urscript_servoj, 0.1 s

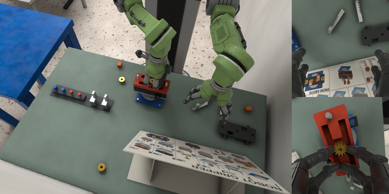R joints -40 -9 42 77 124 142 -1, 386 53 918, 0 -1 -100, -97 25 -1, 21, tips 18 -18 146, 18 19 146, -18 7 142, -18 -6 142. L joints 9 -28 77 57 131 134 17, 453 260 949, 0 0 -100, 25 97 0, 126, tips 18 74 147, 18 -74 146, -18 -75 147, -18 74 146. Torso joints 801. Base. Camera 819 149 1603, -46 -15 -88, -30 95 -1
servoj([-0.6924, -0.1630, 0.7394, 1.3444, 2.1645, 2.4802, -0.0232]) # right
rq_move(212) # right
set_thumb([0.018, -0.018, 0.146]) # right
set_index([0.018, 0.019, 0.146]) # right
set_middle([-0.018, 0.007, 0.142]) # right
set_ring([-0.018, -0.006, 0.142]) # right
servoj([0.1638, -0.4831, 1.3367, 0.9888, 2.2778, 2.3332, 0.2938]) # left
rq_move(0) # left
set_thumb([0.018, 0.074, 0.147]) # left
set_index([0.018, -0.074, 0.146]) # left
set_middle([-0.018, -0.075, 0.147]) # left
set_ring([-0.018, 0.074, 0.146]) # left
set_torso([0.801])
set_base([0.000, 0.000, 0.0000])

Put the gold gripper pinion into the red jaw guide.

rq_move(209) # right
set_thumb([0.018, -0.020, 0.146]) # right
set_index([0.018, 0.020, 0.146]) # right
set_middle([-0.018, 0.008, 0.142]) # right
set_ring([-0.018, -0.008, 0.142]) # right
set_middle([-0.018, -0.074, 0.147]) # left
set_base([0.000, 0.000, -0.0001])
